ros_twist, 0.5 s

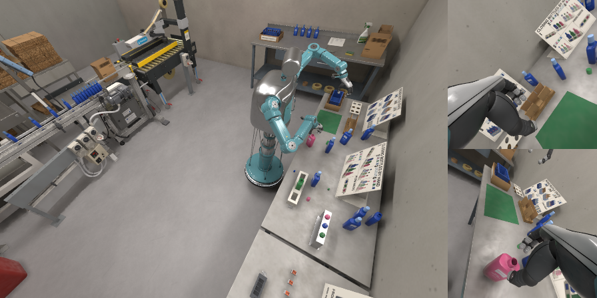R 367 -17 152, 0 0 -100, 66 75 0, 53, tips 15 13 124, 21 81 125, 5 81 125. L 455 382 308, 0 0 -100, -97 26 0, 48, tips 15 -15 124, 21 -78 125, 4 -78 125. Base. Camera 360 -1279 1308, -38 51 -77, 85 52 -7

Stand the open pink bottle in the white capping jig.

right_twist: {linear: {x: -0.003, y: 0.000, z: -0.081}, angular: {x: 0.00, y: 0.00, z: 0.03}}
right_gripper: {position: 0.043}
right_thumb: {thumb_x: 0.001, thumb_y: 0.004, thumb_z: 0.000}
right_index: {index_x: 0.000, index_y: -0.003, index_z: 0.000}
right_middle: {middle_x: 0.000, middle_y: -0.001, middle_z: 0.000}
left_twist: {linear: {x: 0.000, y: 0.000, z: 0.000}, angular: {x: 0.00, y: 0.00, z: 0.00}}
left_gripper: {position: 0.048}
left_thumb: {thumb_x: 0.000, thumb_y: 0.000, thumb_z: 0.000}
left_index: {index_x: 0.000, index_y: 0.000, index_z: 0.000}
left_middle: {middle_x: 0.000, middle_y: 0.000, middle_z: 0.000}
cmd_vel: {linear: {x: 0.000, y: 0.000}, angular: {z: 0.000}}
